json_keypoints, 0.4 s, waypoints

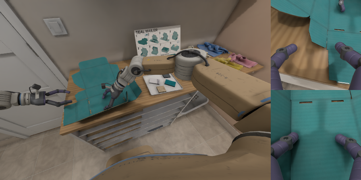R 438 74 17, -3 68 -74, 100 5 0, 67, tips 0 -40 145, 0 43 146. L 523 275 45, 24 -84 -50, -95 -30 5, 69, tips 0 43 146, 0 -43 147. Base. Camera 99 -20 481, 63 -19 -76, -28 -96 0
{"right": {"points": [442.4, -7.5, 105.4, 395.2, 71.3, 16.9, 481.7, 75.9, 17.2], "thumb": [0.0, -39.8, 145.4], "index": [0.0, 43.5, 146.0]}, "left": {"points": [494.4, 375.3, 104.6, 480.2, 261.8, 47.1, 565.1, 288.3, 42.7], "thumb": [0.0, 43.2, 145.8], "index": [0.0, -42.5, 146.6]}, "base": [0.0, 0.0, 0.000]}

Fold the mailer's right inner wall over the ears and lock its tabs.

{"right": {"points": [440.4, -8.0, 97.4, 392.6, 69.9, 8.4, 478.8, 75.0, 8.6], "thumb": [0.0, -41.8, 146.3], "index": [0.0, 40.6, 146.4]}, "left": {"points": [520.0, 376.3, 86.1, 512.1, 259.2, 34.9, 595.7, 290.7, 28.3], "thumb": [0.0, 43.7, 145.8]}, "base": [0.2, 0.5, 0.000]}
